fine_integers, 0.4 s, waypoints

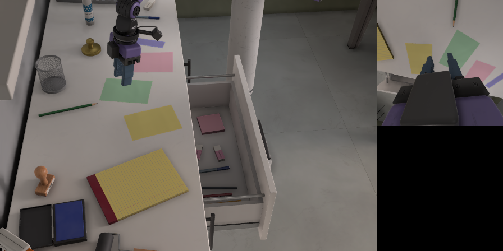R 603 -141 342, 14 -9 -99, -52 -85 0, 37. Camera 1473 507 1238, -62 -31 -72, -45 89 0
60311,-14079,34222,29710,-8321,2479,3705

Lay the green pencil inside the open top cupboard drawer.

66581,-24741,26631,28161,-11301,3431,3205
